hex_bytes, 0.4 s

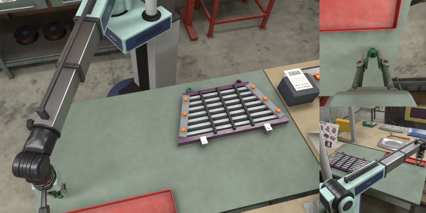R -343 897 273, 0 100 -1, -98 0 -22, 23. Base. Camera 965, -1 82 57, 100 1 0

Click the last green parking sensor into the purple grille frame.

8028007F1800800800FFF800800800
